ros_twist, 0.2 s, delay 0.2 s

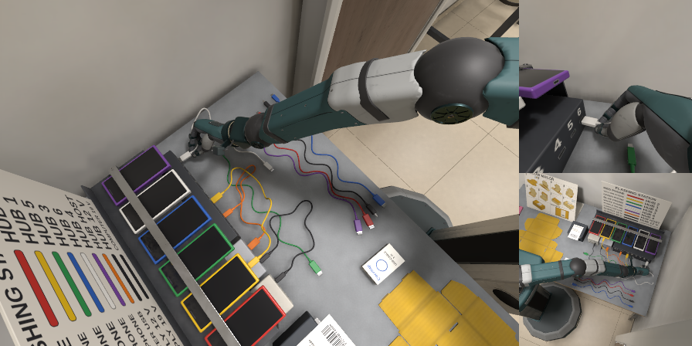R 696 455 38, 12 67 -73, 99 -15 3, 0, tips 15 39 124, 16 55 125, 6 44 71. Base. Camera 338 489 719, 26 -17 -95, -67 -74 -5

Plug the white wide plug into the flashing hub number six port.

twist: {linear: {x: 0.012, y: 0.004, z: -0.001}, angular: {x: 0.00, y: 0.00, z: 0.00}}
gripper: {position: 0.000}
thumb: {thumb_x: -0.001, thumb_y: -0.006, thumb_z: 0.000}
index: {index_x: 0.000, index_y: 0.000, index_z: 0.000}
middle: {middle_x: 0.000, middle_y: 0.001, middle_z: 0.009}
cmd_vel: {linear: {x: 0.000, y: 0.000}, angular: {z: 0.00}}
